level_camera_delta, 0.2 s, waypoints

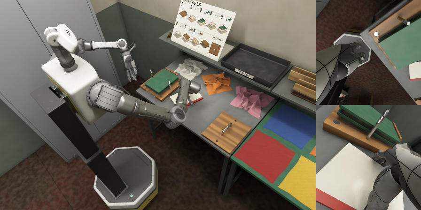R 40 1264 1108, 0 100 -1, -42 1 91, 104, tips 6 -30 124, 25 132 123, 7 132 123, -11 131 120. L -291 1054 1222, 60 30 -74, 38 -92 -6, 21, tips 30 -105 101, 29 -155 105, 6 -128 133, -19 -157 105. Base. Camera 2050, -10 76 64, 99 14 0

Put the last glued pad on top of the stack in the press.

R505502485501519500500t499510505i499493503m500496501r499494503 L500500500500500500501t500501500i500500499m500500500r500501500 B500500500
